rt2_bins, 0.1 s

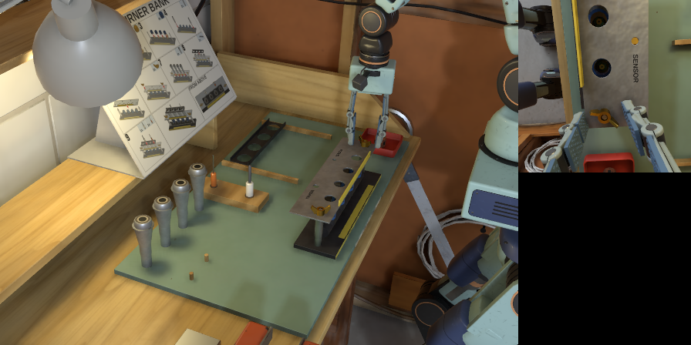R 354 -94 126, -1 0 -100, 98 20 -1, 48. Base. Camera 55 1199 835, 34 -78 -53, -91 -41 2

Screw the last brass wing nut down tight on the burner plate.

0 128 128 128 128 128 149 166 128 128 128
